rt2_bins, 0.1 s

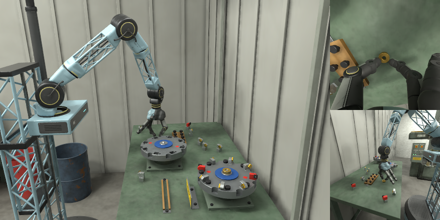R 584 297 896, 0 -2 -100, -94 34 -1, 20, tips 0 -22 176, 30 122 160, 0 21 178, -30 125 156. Base. Camera 631 -1371 1595, 0 95 -31, 100 -1 -3

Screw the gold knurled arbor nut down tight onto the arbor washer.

0 128 128 125 128 128 128 226 128 130 128 128 128 128 128 126 128 128 128 128 128 128 128
